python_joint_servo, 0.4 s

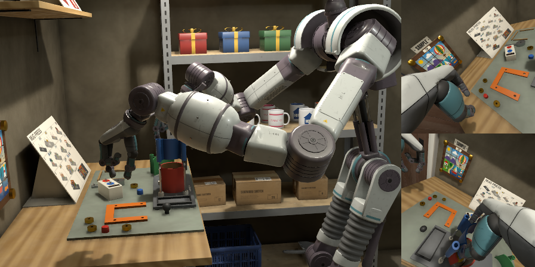R joints 54 32 -46 120 28 -94 57, 637 -56 233, 0 10 -100, 100 1 0, 40, tips 22 18 153, 21 101 154, 9 56 79. L joints 55 41 -30 90 55 -73 -2, 794 294 219, 0 0 -100, -90 44 0, 14, tips 21 -34 153, 23 -83 155, 9 -54 92. Torso joints 546. Base. Camera 656 1652 623, -7 -97 -22, -100 8 -3
right.servo_j([0.936, 0.566, -0.809, 2.100, 0.490, -1.640, 0.997])
right.gripper.move(0.040)
right.move_thumb(0.022, 0.018, 0.153)
right.move_index(0.021, 0.101, 0.154)
right.move_middle(0.009, 0.056, 0.079)
left.servo_j([0.962, 0.707, -0.529, 1.570, 0.954, -1.279, -0.031])
left.gripper.move(0.014)
left.move_thumb(0.021, -0.034, 0.153)
left.move_index(0.023, -0.083, 0.155)
left.move_middle(0.009, -0.054, 0.092)
torso.move(0.546)
base.move(0.000, 0.000, 0.000)

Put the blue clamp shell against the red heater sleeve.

right.servo_j([0.922, 0.564, -0.816, 2.095, 0.473, -1.624, 0.999])
right.gripper.move(0.024)
right.move_thumb(0.023, 0.037, 0.150)
right.move_index(0.024, 0.081, 0.152)
left.move_middle(0.008, -0.054, 0.092)
